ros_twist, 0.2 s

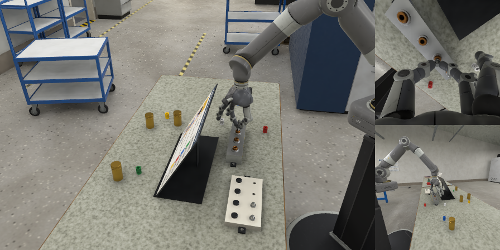R 439 -389 100, 0 1 -100, 16 -99 -1, 7, tips 0 -17 175, 30 95 176, 0 13 178, -30 97 176. Base. Camera 1185 576 854, -39 -75 -54, -88 47 -2

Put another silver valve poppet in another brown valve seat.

twist: {linear: {x: -0.002, y: 0.001, z: -0.028}, angular: {x: 0.00, y: 0.00, z: 0.00}}
gripper: {position: 0.000}
thumb: {thumb_x: 0.000, thumb_y: 0.000, thumb_z: 0.000}
index: {index_x: 0.000, index_y: 0.000, index_z: 0.000}
middle: {middle_x: 0.000, middle_y: 0.000, middle_z: 0.000}
ring: {ring_x: 0.000, ring_y: 0.000, ring_z: 0.000}
cmd_vel: {linear: {x: 0.000, y: 0.000}, angular: {z: 0.00}}
